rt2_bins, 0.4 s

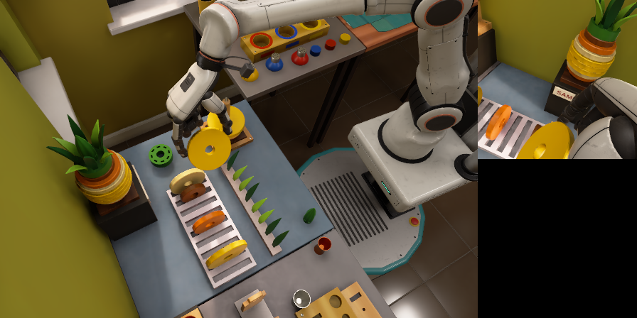R 661 -144 215, -14 29 -95, 99 9 -11, 71, tips 21 4 177, 22 128 179, 9 64 89, -15 60 80, -31 59 72. Base. Camera 793 313 982, -22 -43 -88, -92 39 4

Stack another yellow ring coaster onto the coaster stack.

0 85 80 134 186 126 121 151 128 128 128 128 128 128 128 128 128 128 128 128 128 128 128 128 128 128
